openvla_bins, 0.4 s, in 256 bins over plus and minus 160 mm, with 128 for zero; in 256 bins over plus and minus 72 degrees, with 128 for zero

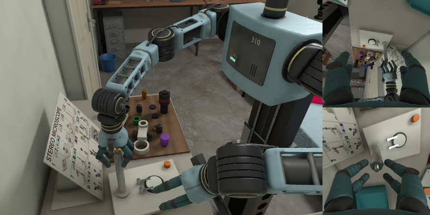R -142 165 767, -2 81 59, 100 0 3, 33, tips 18 -24 131, 19 25 131, -19 24 131, -19 -24 131. L 58 178 546, -26 39 88, -89 26 -38, 112, tips 19 66 131, 19 -66 131, -19 -66 131, -19 66 131. Base. Camera 811, 1 -81 -59

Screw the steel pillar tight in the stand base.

138 124 134 129 56 76 76 128 128 128 128 128 128 128 128 128 128 128 128 128 128 128 128 128 128 255 128 128 128 128 128 128 128 128 128 128 128 128 128 128 128
